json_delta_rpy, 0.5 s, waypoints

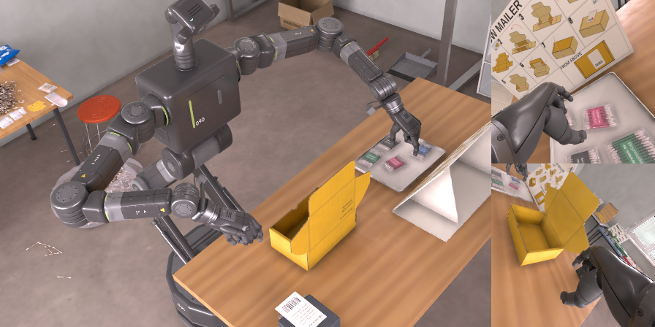R 469 -227 170, 14 11 -98, 75 64 18, 39, tips 15 9 124, 15 84 125, 6 44 74, -10 40 66, -22 39 59. L 515 454 67, -1 -2 -100, -100 -5 1, 46, tips 15 -5 124, 15 -89 125, 6 -44 74, -10 -40 66, -21 -39 60. Base. Camera 1311 -856 1381, -59 46 -66, 69 71 -11

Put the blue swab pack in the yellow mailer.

{"right": {"position": {"x": 0.2, "y": 0.5, "z": -0.1}, "thumb": {"thumb_x": 0.1, "thumb_y": 0.1, "thumb_z": 0.0}, "index": {"index_x": -0.1, "index_y": -0.3, "index_z": 0.0}, "middle": {"middle_x": 0.0, "middle_y": 0.0, "middle_z": -0.1}, "ring": {"ring_x": 0.0, "ring_y": 0.0, "ring_z": -0.4}, "little": {"little_x": 0.3, "little_y": -0.1, "little_z": -0.6}}, "left": {"position": {"x": 16.6, "y": 81.3, "z": -1.5}, "rotation": {"roll": 0.2, "pitch": -0.3, "yaw": 2.9}, "thumb": {"thumb_x": -0.1, "thumb_y": -0.3, "thumb_z": 0.0}, "index": {"index_x": 0.1, "index_y": 0.6, "index_z": -0.3}, "middle": {"middle_x": 0.0, "middle_y": 0.0, "middle_z": -0.6}, "ring": {"ring_x": 0.0, "ring_y": 0.0, "ring_z": 0.1}, "little": {"little_x": 0.4, "little_y": 0.1, "little_z": 0.3}}}
